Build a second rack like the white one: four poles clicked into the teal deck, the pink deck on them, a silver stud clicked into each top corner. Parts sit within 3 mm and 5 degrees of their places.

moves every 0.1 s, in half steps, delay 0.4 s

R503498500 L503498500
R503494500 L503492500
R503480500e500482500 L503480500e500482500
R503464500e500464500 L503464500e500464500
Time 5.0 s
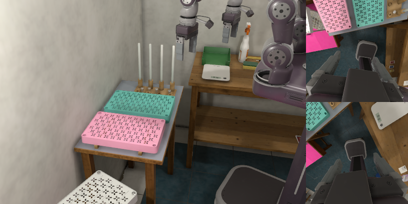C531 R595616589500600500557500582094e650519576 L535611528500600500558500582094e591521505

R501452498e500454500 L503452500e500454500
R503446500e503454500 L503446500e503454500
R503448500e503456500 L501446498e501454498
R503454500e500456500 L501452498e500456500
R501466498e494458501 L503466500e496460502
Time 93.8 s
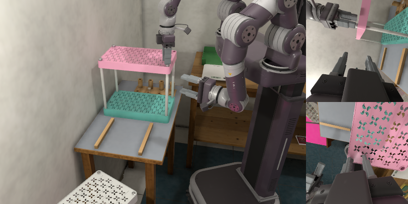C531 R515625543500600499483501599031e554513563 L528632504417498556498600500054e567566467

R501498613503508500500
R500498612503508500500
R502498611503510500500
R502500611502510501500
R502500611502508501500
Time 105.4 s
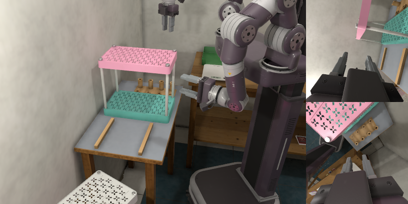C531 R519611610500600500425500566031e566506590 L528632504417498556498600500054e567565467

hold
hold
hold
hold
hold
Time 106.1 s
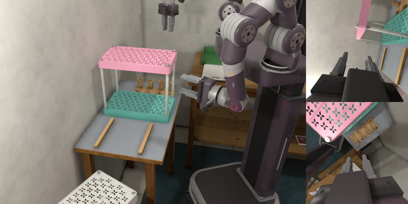C531 R519611610500600500425500566031e566506590 L528632504417498556498600500054e567565467

done
